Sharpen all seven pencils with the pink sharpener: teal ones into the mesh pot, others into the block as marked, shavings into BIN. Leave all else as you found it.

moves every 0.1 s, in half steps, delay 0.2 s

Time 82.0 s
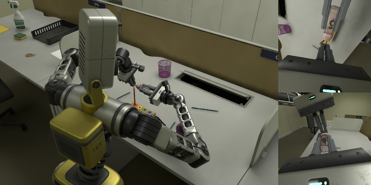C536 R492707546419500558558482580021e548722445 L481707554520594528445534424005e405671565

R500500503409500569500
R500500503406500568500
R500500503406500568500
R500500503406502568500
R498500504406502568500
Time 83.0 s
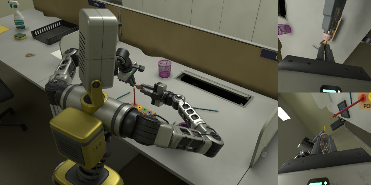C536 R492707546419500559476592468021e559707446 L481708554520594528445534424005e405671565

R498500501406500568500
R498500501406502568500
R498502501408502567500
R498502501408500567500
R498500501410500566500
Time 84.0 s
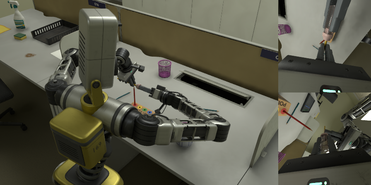C536 R492707546419500559454438436021e565691450 L481708554520594528445534424005e405671565

R506502498586502435500
R504500499591502431500
R503500500593500430500
R501500502593500430500
R501500502594500432500
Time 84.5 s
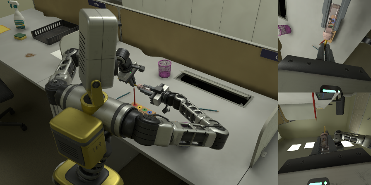C536 R493707546419500559444529423021e564698447 L482708554520594527445534424005e405671565

R503500500594500432500
R501500502593502430500e487526495
R500500500593502430500
R500500500594500432500
R500498500592500433500
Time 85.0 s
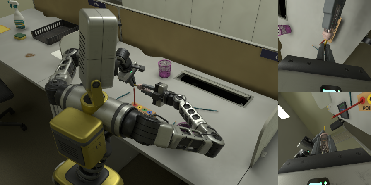C536 R493707546419500559491599488021e560707445 L482707554520594528445534424005e405671565

R500498500591500431500
R500500500593500430500
R500500500594500432500
R500500500594500432500
R500500500594502432500
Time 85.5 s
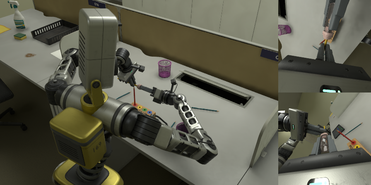C536 R493707546419500559548557566021e554715444 L482707554520594527445534424005e405671565

R497500500594502432500
R497500500593500430500
R500500500593500430500
R500500500593500430500e480518502
R497500502593500430500
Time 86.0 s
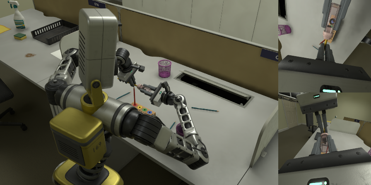C536 R493707545419500559552452571021e547724443 L482707554520594527445534424005e405671565

R493502505593500430500
R493500505586500437500
R495500503566500451500
R495500503511500492500
R497500502454500532500
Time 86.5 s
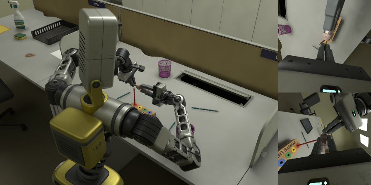C536 R492707546419500559501400502021e540729445 L482707554520594528445534424005e405671565

R497500502423500557500
R497498502409500569500
R497500502403500571500
R498498501403500571500
R498498501403502571500
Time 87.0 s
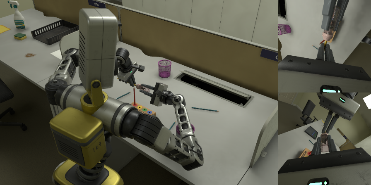C536 R492707546419500559537422551021e542727445 L481707554520594528445534424005e405671565

R498500504403500571500e532470500
R498500504404500572500
R500500503404502572500
R500500503403502571500
R500500503403500571500
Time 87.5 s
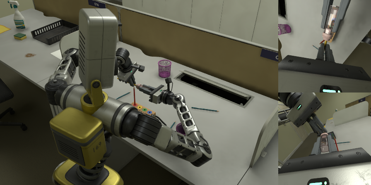C536 R492707546419500559557522579021e550720445 L481708554520594528445534424005e405671565

R500500503404500572500
R500500503404502572500
R500500503403502571500
R500502503403500571500
R498502501404500572500
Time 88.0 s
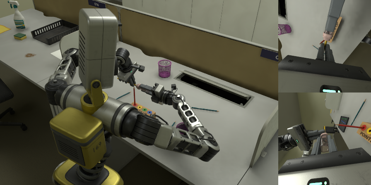C536 R492707546419500559513597519021e556713445 L481707554520594528445534424005e405671565

R498502501403502571500
R498500501403502571500
R498500501403500571500
R498502501403500571500
R498502501404502572500
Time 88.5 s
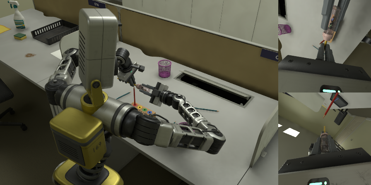C536 R492707546419500559454563438021e561704446 L481707554520594528445534424005e405671565

R498500501404502572500
R498500501405500569500
R498500501413500564500
R498500501426500555500
R498500501455500534500
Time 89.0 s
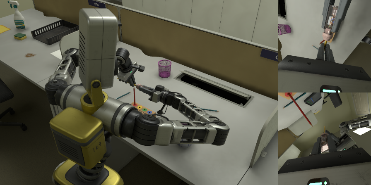C536 R492707546419500559446460426021e565694449 L481707554520594528445534424005e405671565

R498500504482500513500
hold
hold
R502502499528502478500
R505502497561502455500
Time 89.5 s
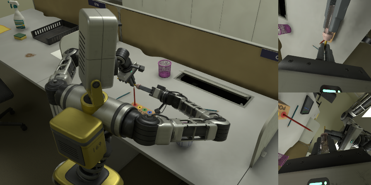C536 R492707546419500559457432441021e565691450 L481707554520594528445534424005e405671565

R508502497579500442500
R506502498588500433500
R504500499591502431500
R503500500593502430500
R501500502593500430500
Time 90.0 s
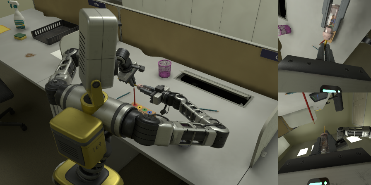C536 R493707546419500559441507419021e564696447 L482708554520594527445534424005e405671565

R501500502593500430500
R501500502594500432500
R501500502594500432500
R500500500593502430500
R500498500593502430500
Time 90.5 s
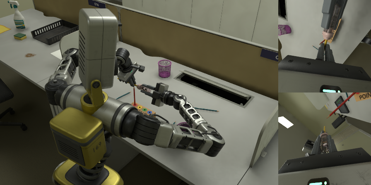C536 R493707546419500559478593470021e560706445 L482708554520594527445534424005e405671565

R500498500594500432500e483526497
R500500500592500433500
R500500500591500431500
R500498500593500430500
R500498500594500432500
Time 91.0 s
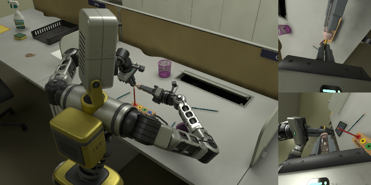C536 R493707546419500559539574554021e555714444 L482708554520594527445534424005e405671565

R500500500594500432500
R499500498594502432500
R499500498594502432500
R500500500593500430500
R498500501594500429500
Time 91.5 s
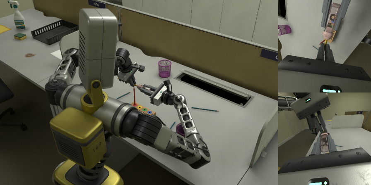C536 R493707545420500559557472577021e548722443 L482707554520594527445534424005e405671565

R497500502594500429500
R495502503591500431500
R493502505583500437500
R493502505568500450500
R495500503523500484500
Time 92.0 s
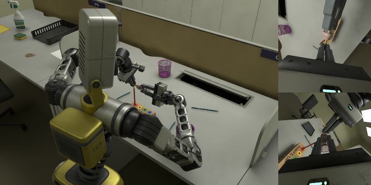C536 R492707546419500559511402515021e541728445 L482707554520594528445534424005e405671565

R495500503475500520500
R497498502439500545500
R497498502418500560500
R498498501408500567500
R498500501407500570500
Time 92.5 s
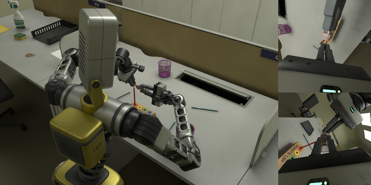C536 R492707546419500559518405525021e540729445 L481707554520594528445534424005e405671565

R497500502407502570500
R498500504406500568500e532472500
R500498503406500568500
R500500503406500568500
R498500501409502569500
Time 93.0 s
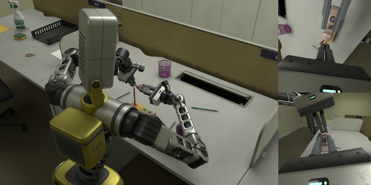C536 R492707546419500559558482580021e547724445 L481707554520594528445534424005e405671565

R500500503409502569500
R500500503406500568500
R500500503406500568500
R500500503407502570500
R497500502407502570500
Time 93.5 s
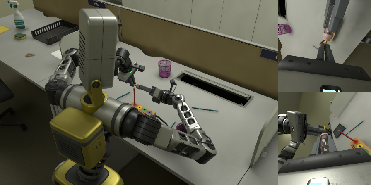C536 R492707546419500559537578551021e553716445 L481707554520594528445534424005e405671565

R500500503406500568500
R500500503406500568500
R498502501406502568500
R498502501406502568500
R498500501407500570500
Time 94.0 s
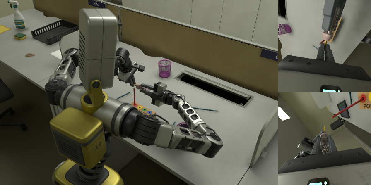C536 R492707546419500559477592468021e559708446 L481707554520594528445534424005e405671565

R498502501407500570500
R498500501406500568500
R498500501406500568500
R497500502406500568500
R498500501410500566500
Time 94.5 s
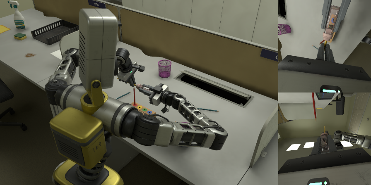C536 R492707546419500559441509419021e563699447 L481707554520594528445534424005e405671565

R498500501426500555500
R498500501452502536500
R502500499500502500500
R506500498546500465500
R506502498575500443500
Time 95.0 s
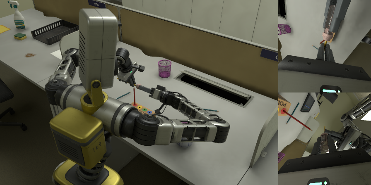C536 R492707546419500559453439436021e565692449 L481708554520594527445534424005e405671565

R506502498588502433500
R506502498593502430500
R503500500593500430500
R501500502593500430500
R501500502594500432500
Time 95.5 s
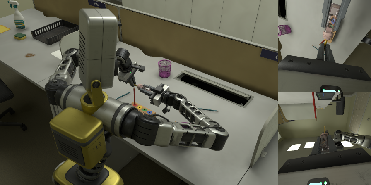C536 R493707546419500559444530423021e564699446 L482708554520594527445534424005e405671565

R501500502592500433500
R501500502591502431500
R500500500593502430500
R500498500593500430500
R500498500594500432500
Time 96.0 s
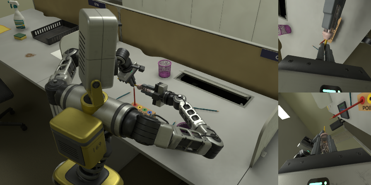C536 R493707546419500559491599487021e559708445 L482708554520594528445534424005e405671565

R500500500594500432500
R500500500594500432500e480526499
R500498500593500430500
R500500500593502430500
R499500498594500432500
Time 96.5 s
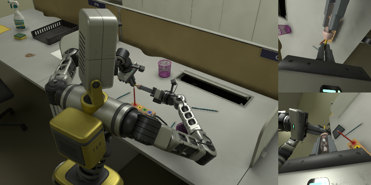C536 R493707546419500559548557567021e553717444 L482707554520594527445534424005e405671565

R499500498594500432500
R498500501593500430500
R498500501593500430500
R499500498593500430500
R496500501594500432500
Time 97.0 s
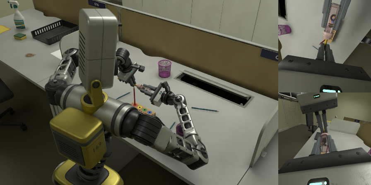C536 R493707546419500559551451571021e546724444 L482707554520594527445534424005e405671565

R495500503592500433500
R493502505583500437500
R493500505570500446500
R495500503541500468500
R497500502515500490500
